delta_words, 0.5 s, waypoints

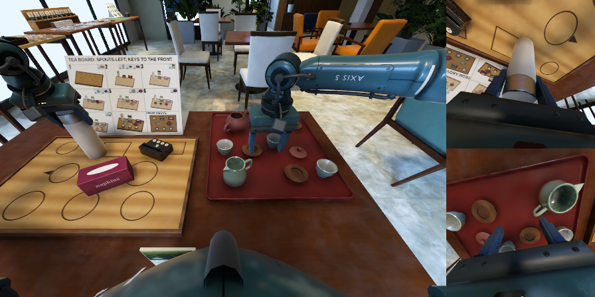R 123 322 348, 1 100 -1, -100 1 -7, 74. L -435 275 410, -9 94 34, -97 -1 -25, 57. Base. Head 0 43. Camera 1179, 0 68 73, 100 0 0

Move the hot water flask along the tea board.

R right 0 L right 0 close 10 B500500500 E499499
